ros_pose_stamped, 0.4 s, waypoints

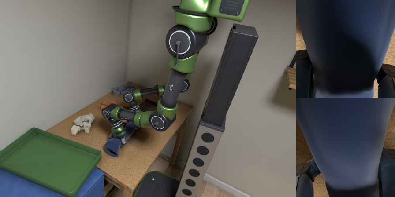R 344 -42 32, 2 0 -100, 99 -14 2, 15, tips 0 -14 143, 12 17 146, -12 18 146. L 368 163 33, 5 -1 -100, -99 13 -5, 13, tips 0 15 143, 12 -16 145, -12 -15 145. Base. Camera -36 956 939, 25 -81 -52, -92 -37 13
right_pose: {position: {x: 0.3440, y: -0.0419, z: 0.0323}, orientation: {x: 0.753, y: 0.657, z: 0.006, w: 0.007}}
right_gripper: {position: 0.0149}
right_thumb: {thumb_x: 0.0000, thumb_y: -0.0145, thumb_z: 0.1430}
right_index: {index_x: 0.0115, index_y: 0.0170, index_z: 0.1457}
right_middle: {middle_x: -0.0115, middle_y: 0.0179, middle_z: 0.1457}
left_pose: {position: {x: 0.3677, y: 0.1625, z: 0.0329}, orientation: {x: -0.658, y: 0.752, z: -0.021, w: 0.018}}
left_gripper: {position: 0.0128}
left_thumb: {thumb_x: 0.0000, thumb_y: 0.0146, thumb_z: 0.1428}
left_index: {index_x: 0.0115, index_y: -0.0157, index_z: 0.1453}
left_middle: {middle_x: -0.0115, middle_y: -0.0148, middle_z: 0.1454}
base: {forward: 0.0000, left: 0.0000, turn_left: 0.000}

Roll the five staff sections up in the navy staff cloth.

right_pose: {position: {x: 0.3018, y: -0.0365, z: 0.0347}, orientation: {x: 0.753, y: 0.657, z: 0.009, w: 0.007}}
right_gripper: {position: 0.0000}
right_thumb: {thumb_x: 0.0000, thumb_y: -0.0041, thumb_z: 0.1399}
right_index: {index_x: 0.0115, index_y: 0.0080, index_z: 0.1426}
right_middle: {middle_x: -0.0115, middle_y: 0.0091, middle_z: 0.1429}
left_pose: {position: {x: 0.3270, y: 0.1681, z: 0.0355}, orientation: {x: -0.658, y: 0.752, z: -0.027, w: 0.020}}
left_gripper: {position: 0.0001}
left_thumb: {thumb_x: 0.0000, thumb_y: 0.0057, thumb_z: 0.1392}
left_index: {index_x: 0.0115, index_y: -0.0064, index_z: 0.1424}
left_middle: {middle_x: -0.0115, middle_y: -0.0063, middle_z: 0.1423}
base: {forward: -0.0001, left: 0.0000, turn_left: 0.000}
